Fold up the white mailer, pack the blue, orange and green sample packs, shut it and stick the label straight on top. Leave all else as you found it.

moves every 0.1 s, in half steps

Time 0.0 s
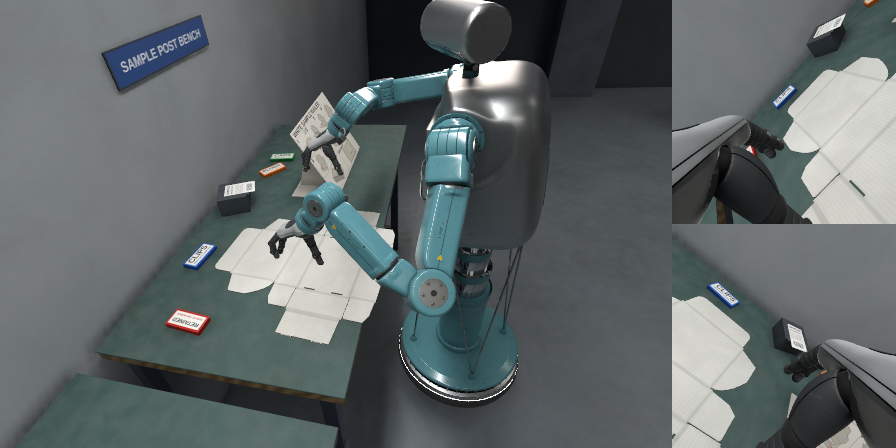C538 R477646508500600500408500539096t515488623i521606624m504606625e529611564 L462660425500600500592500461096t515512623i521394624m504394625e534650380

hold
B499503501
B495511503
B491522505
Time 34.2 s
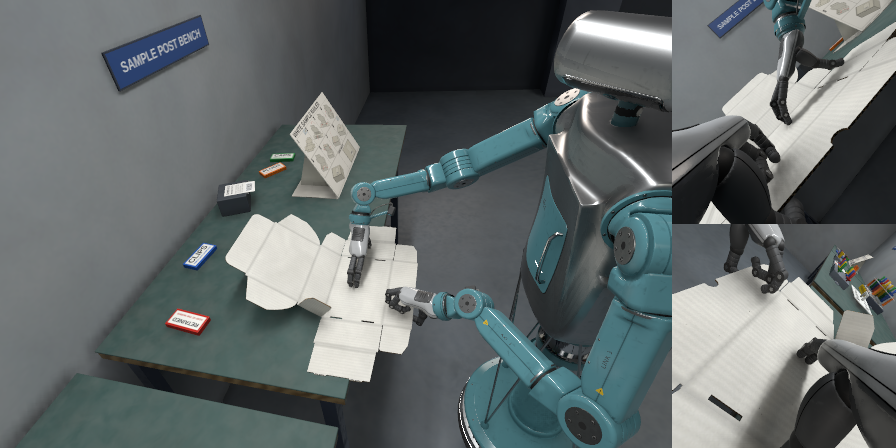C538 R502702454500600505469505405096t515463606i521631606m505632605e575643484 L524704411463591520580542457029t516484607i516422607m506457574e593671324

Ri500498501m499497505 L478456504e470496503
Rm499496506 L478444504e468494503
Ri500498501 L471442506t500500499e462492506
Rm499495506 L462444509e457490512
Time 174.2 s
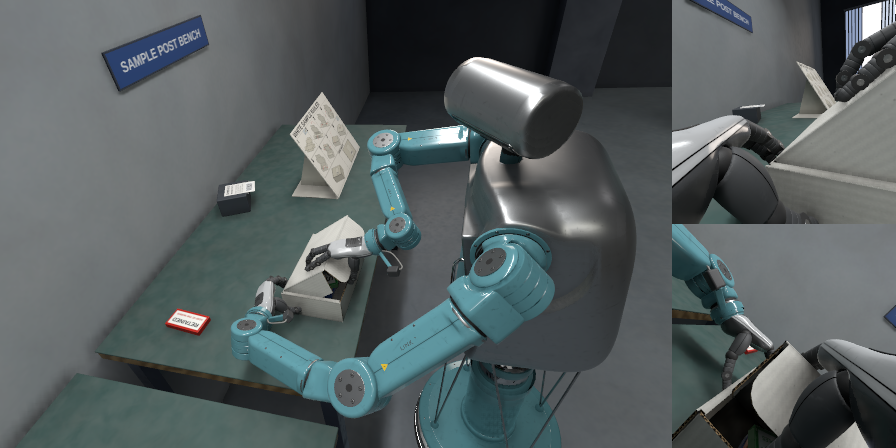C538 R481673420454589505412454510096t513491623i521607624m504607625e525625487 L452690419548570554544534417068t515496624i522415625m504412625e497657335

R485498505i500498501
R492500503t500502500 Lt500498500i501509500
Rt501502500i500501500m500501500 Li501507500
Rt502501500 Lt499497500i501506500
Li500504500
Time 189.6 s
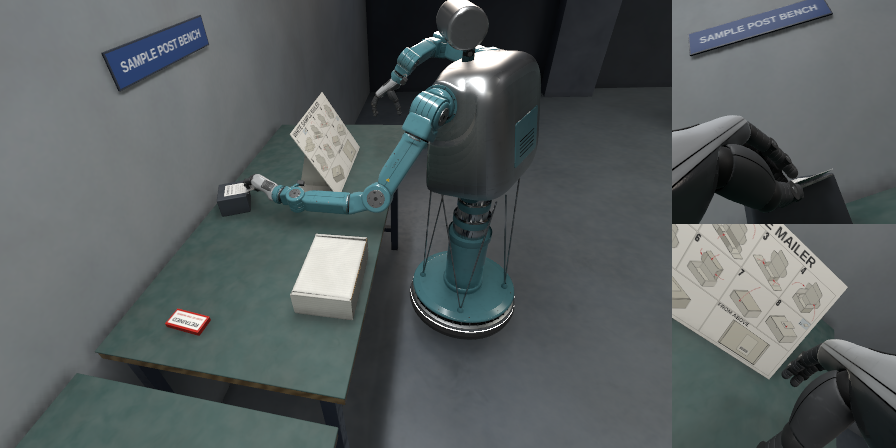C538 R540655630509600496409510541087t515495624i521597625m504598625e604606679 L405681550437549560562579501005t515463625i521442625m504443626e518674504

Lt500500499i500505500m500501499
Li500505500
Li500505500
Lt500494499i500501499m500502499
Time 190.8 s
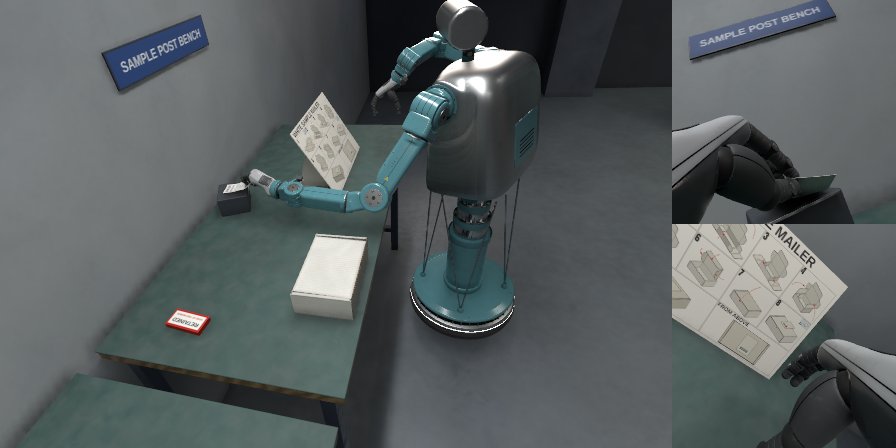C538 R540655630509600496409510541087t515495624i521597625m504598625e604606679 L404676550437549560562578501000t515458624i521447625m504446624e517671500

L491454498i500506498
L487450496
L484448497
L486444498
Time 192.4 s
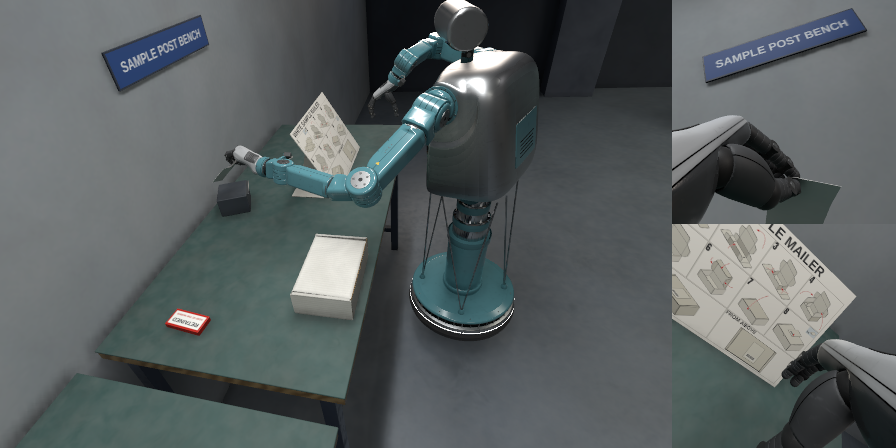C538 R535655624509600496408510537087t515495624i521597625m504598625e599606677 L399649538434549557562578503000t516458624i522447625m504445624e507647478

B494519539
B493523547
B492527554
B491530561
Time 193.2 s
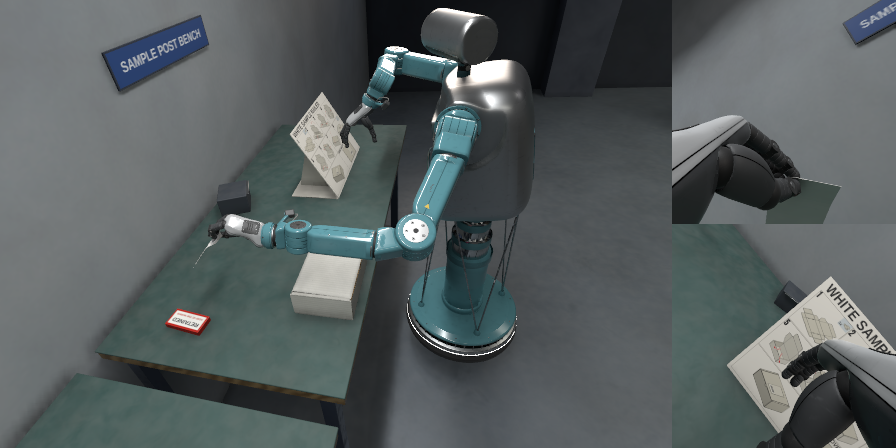C538 R507655562510599500401510500087t515495624i521597625m504598625e550606638 L413649432418549529556578526000t516458624i522447625m504445624e534647419

B487539579
B487539579
B487538578
L500500500t502492497i499507497m500502500 B488536575
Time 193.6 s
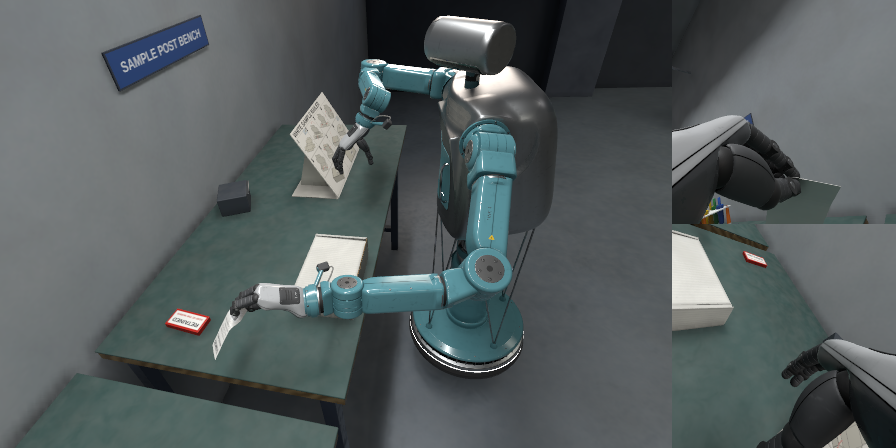C538 R503655519510599502403510477087t515495624i521597625m504598625e525606602 L442649369413549509548578539000t516458624i522447625m504445625e563647386

B489535571
B489533567
B490530561
B492526554
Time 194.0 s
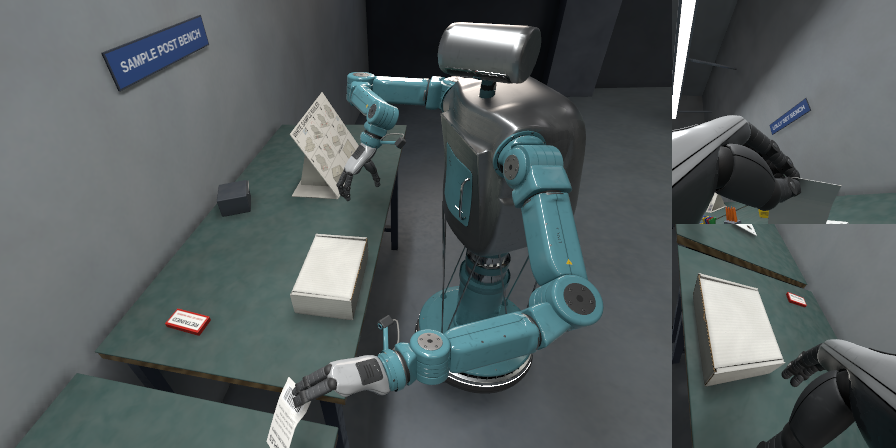C538 R506655487509599504409510460087t515495624i521597625m504598625e512606568 L473649329413549493541578547000t516458624i521448625m504445625e593648365

B493522546
B494519538
B496515529
B498510520
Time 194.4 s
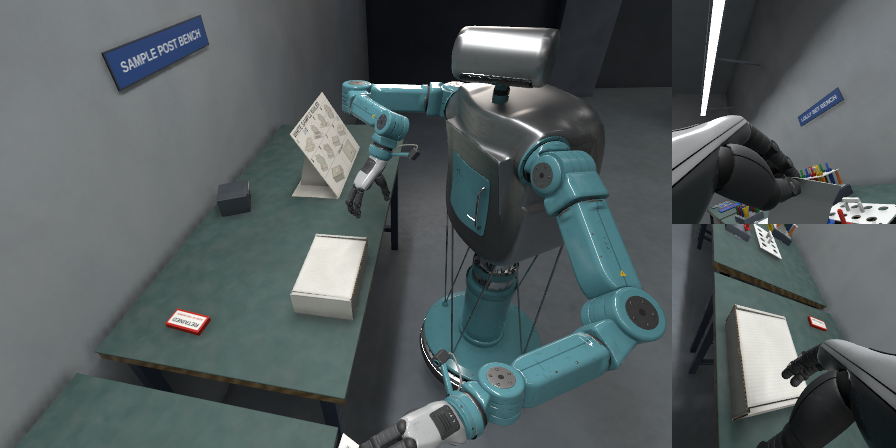C538 R512654464508600505415510448087t515495624i521597625m504598625e507606547 L500649304415549482534578552000t516458624i521448625m504445625e613648355

B499504510
hold
hold
hold
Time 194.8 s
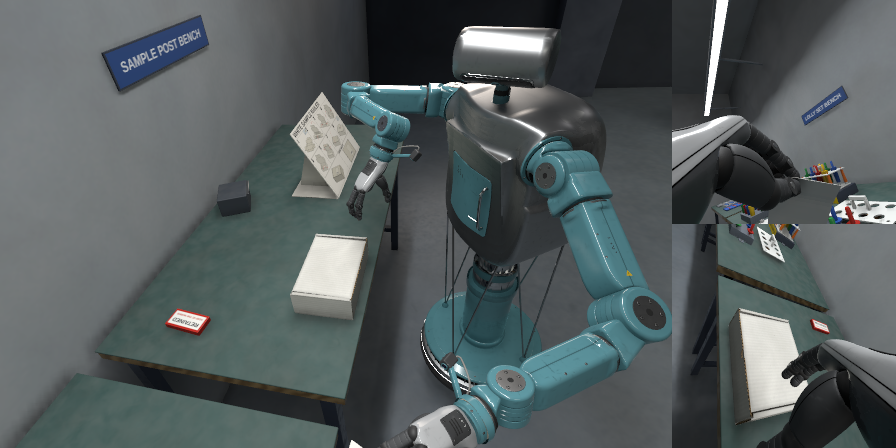C538 R512655464508600505415510447087t515495624i521597625m504598625e507606544 L501649303415549481534578552000t516458624i521448625m504445625e615648354

hold
hold
hold
R490502505501498499500t500504500i500496500m500497500 L497502543500512500500
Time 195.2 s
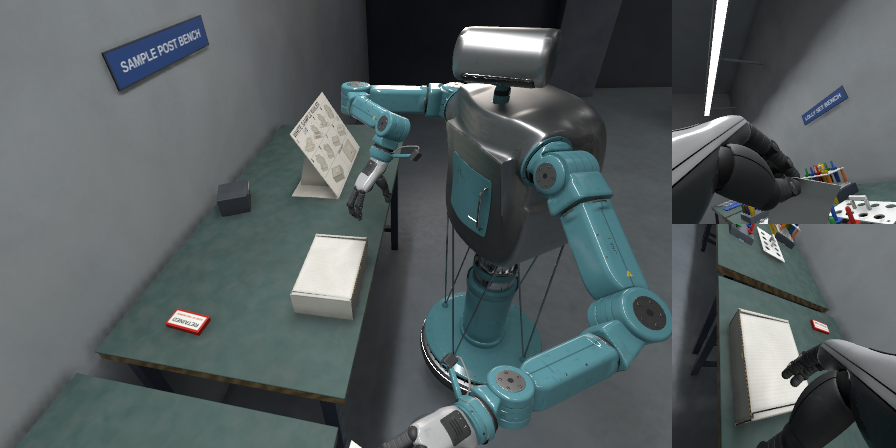C538 R512655463509599505416510447087t515496624i521597625m504597625e507606544 L501649303415549482534578552000t516458624i521448625m504445625e615647354

R481502510501494499500t500506500i500494500m500495500 L494504585500524500500
R478502513501492499500m500495500 L492504602500530500500
R477502511501494499500t500505500i500495500m500495500 L492502602500530500500
R475504510503494497500t500501500i500499500m500499500 L492504602500530500500
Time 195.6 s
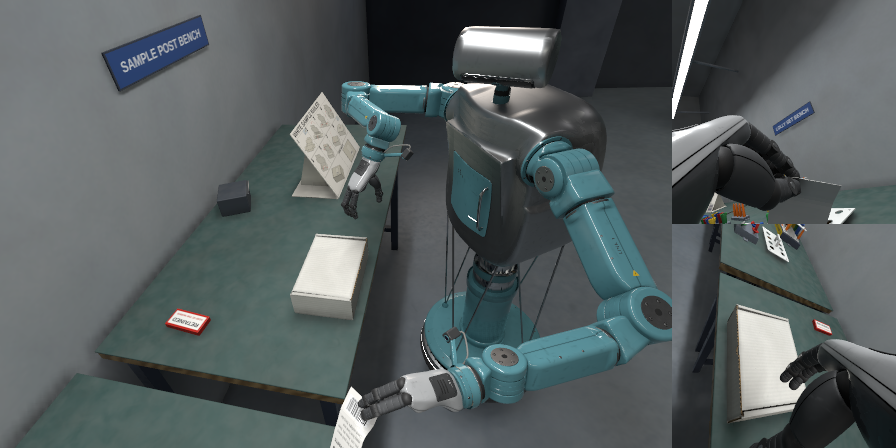C538 R507655466510599507418512444073t515502624i521590625m504591625e507607548 L500650325413549500544578543000t516458624i521448625m504445625e620649355

R478504510503494497500t500510501i500494501m500497500 L492504602500530500500
R478502513503494497500t500503500i500498500 L490502601500530500500
R477502511501494499500t500506500i500495500 L489502603500532500500
R477504511501494499500t501513499i500491499m500495499 L489504603500532500500
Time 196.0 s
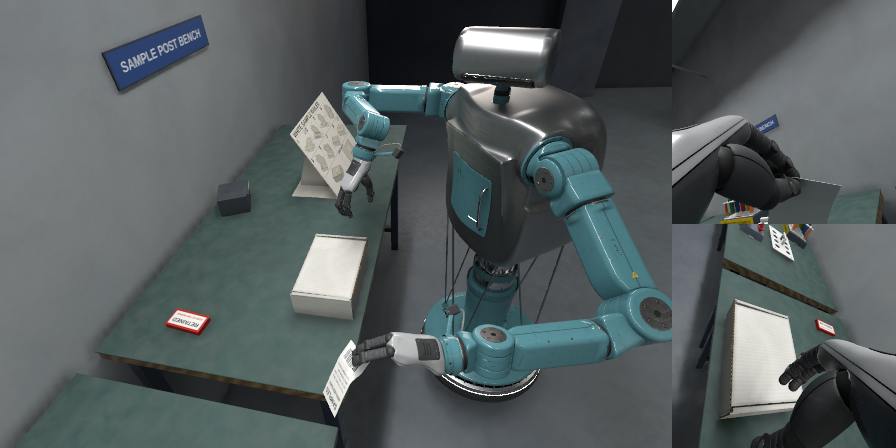C538 R502656468511599509421514440064t515509625i521585625m504589625e508608552 L498650348415549519553579532000t516458624i521448625m504445625e622651356

R477504511503494497500t500498500i500502500m500499500 L490504604501530501500
R478502510503492497500 L492502602501530501500e489506501
R478502510501492499500 L490504601500530500500e483502498
R477502511501494499500 L490502601500530500500e477504501
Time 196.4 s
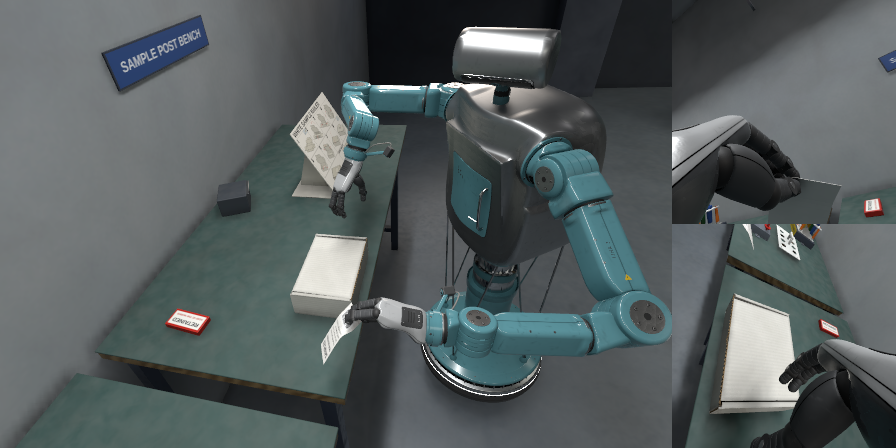C538 R498656471513599511425517436067t515506625i521588625m504588625e508609554 L496651371421549536558579520000t516458624i521448625m504445625e619652357

R477502511503494497500 L489502603500530500500
R478504513503494497500 L489504603501530499500t503492497
R478504510501494499500 L489506603500530500500
R478502510501494499500 L489502603500530500500
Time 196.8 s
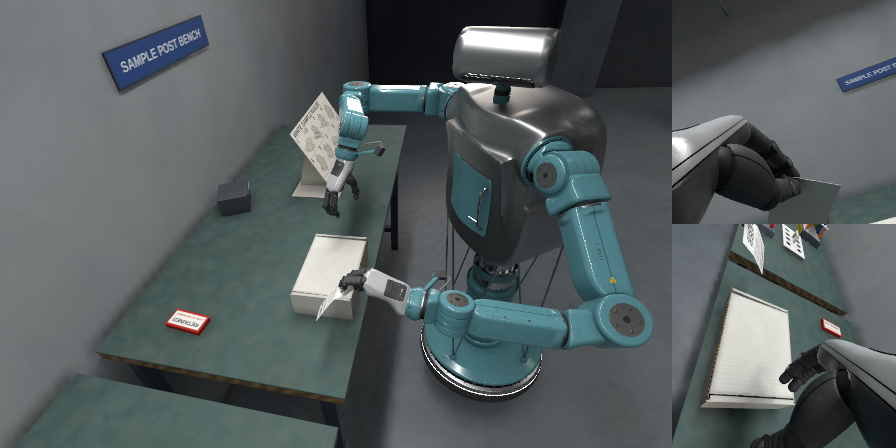C538 R493657473514598514428519433067t515506625i521588625m504588625e508610556 L494652393431549553561579507000t516458624i521448625m504446625e613654358

R477502511503494497500 L489502603500530500500
R477502511503494497500 L490502601500530500500
R477504511501494499500 L489504603500530500500e444508512
R477504511501494499500 L489504603500530500500
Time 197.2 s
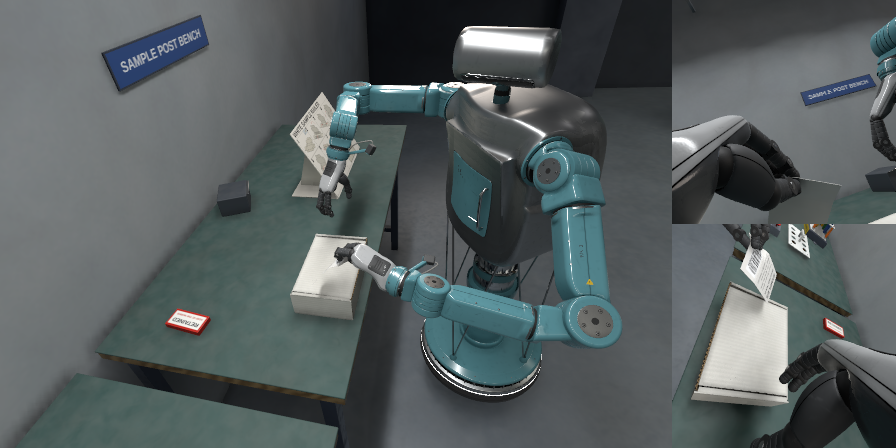C538 R488658476515598516432522430067t515506625i521588625m504588625e509611557 L492653416444549567562579494000t516458624i521448625m504446625e602656360

R478502513503494497500 L489504603500530500500
R478502510503492497500 L488502604500530500500
R479502508501494499500 L489502597500528500500
R488502505500496500500 L494502561500518500500
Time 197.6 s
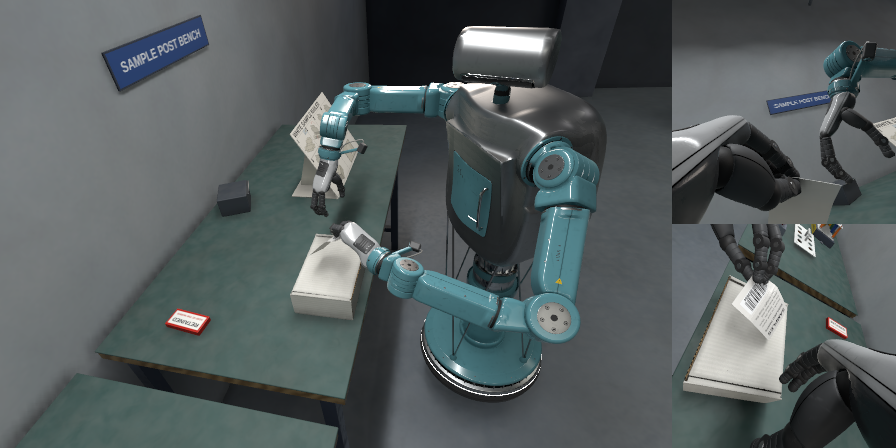C538 R483658478516597518435524428067t515506625i521588625m504588625e509611557 L490653437459549577559579481000t516458624i521448625m504446625e589659366

R495500503500498500500
R500500500
hold
hold
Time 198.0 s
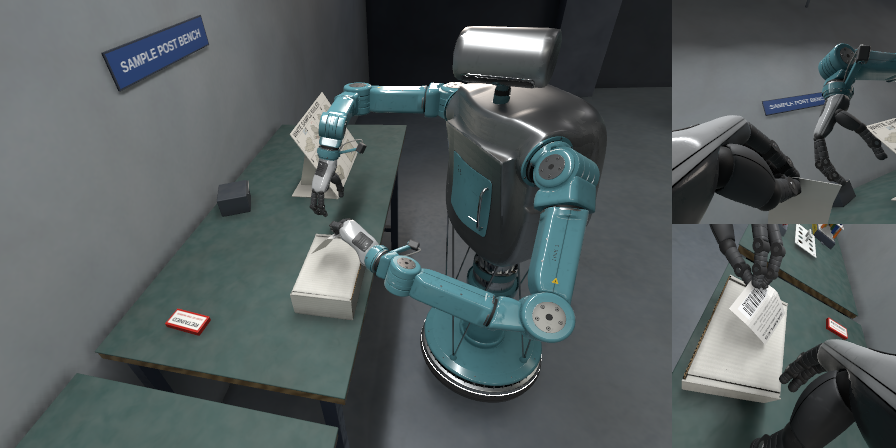C538 R483658478516597518436524427067t515506625i521588625m504588625e509612558 L490653438460549577559579481000t516458624i521448625m504446625e587660367

hold
L496522504500490500500
L495546509500480500500
L498554509501480499500
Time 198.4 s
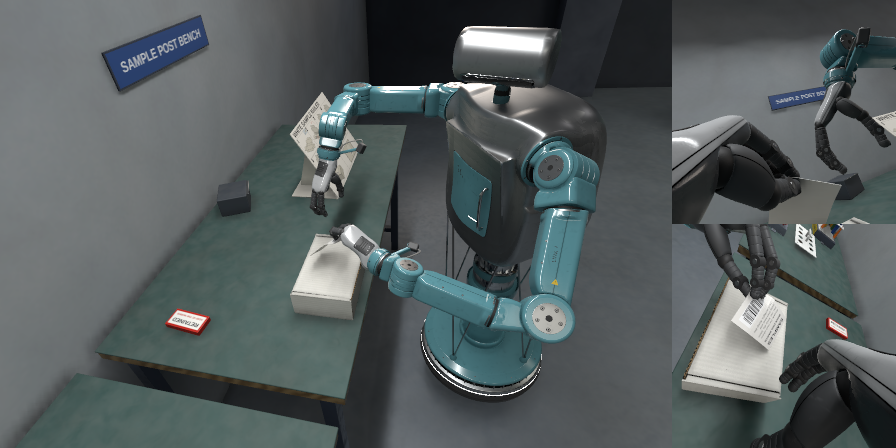C538 R483658478516597518436524427067t515506625i521588625m504588625e509612558 L490660439453549573560578486000t516458624i521448625m504446625e589662368

L500550506500486500500e517526517
L502548504
L504544501
L508540500
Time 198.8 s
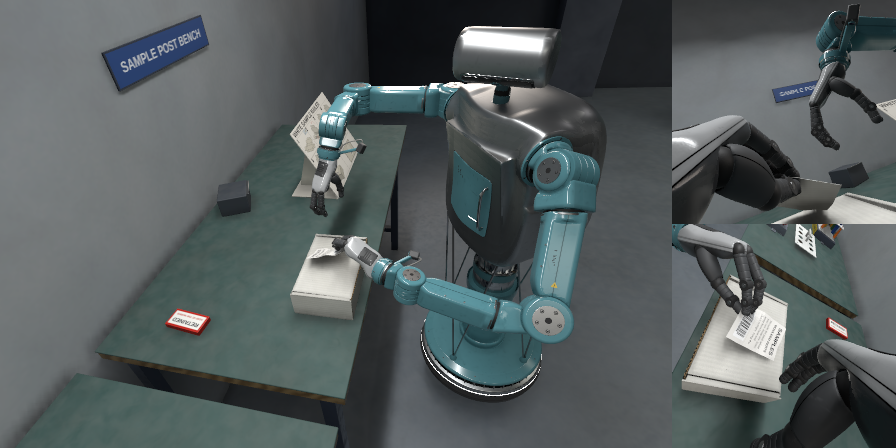C538 R483658478516597518436524427067t515506625i521588625m504588625e509612558 L490669439450549571561579488000t516458624i521448625m504446625e593669373

L511536499
L510536501
L510532501
L506520500
